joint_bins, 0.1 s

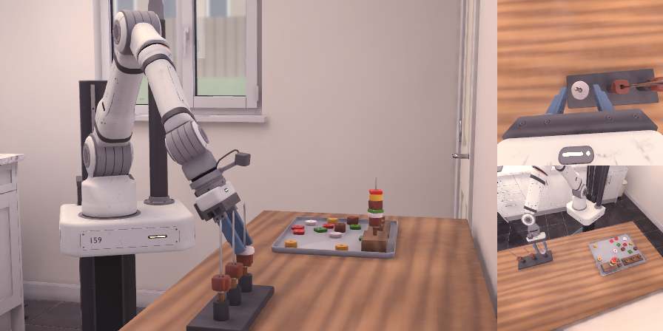R joints -13 35 99 43 34 97, 652 221 110, 22 44 -87, 88 -47 -1, 50. Torso joints 510. Base. Camera 1973 -102 432, -96 25 -12, 25 97 0

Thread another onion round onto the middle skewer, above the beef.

132 122 134 128 130 124 116 128 128 128 128
